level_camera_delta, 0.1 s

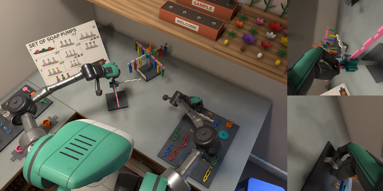R 289 1153 706, 40 87 -30, 58 1 81, 21, tips 15 29 124, 24 64 125, 6 65 125, -10 40 66, -22 39 59. L -173 986 830, -12 85 52, -95 5 -30, 0, tips 14 -40 125, 24 -53 125, 6 -55 125, -10 -43 56, -22 -42 51. Base. Camera 1181, 0 82 58, 100 0 0

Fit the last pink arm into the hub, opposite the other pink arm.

R500500500t500499500i500501500m500500500r500500499l500500500 L500506501500500500500t503482493i498508497m500508496r500500500l501500500 B500500500
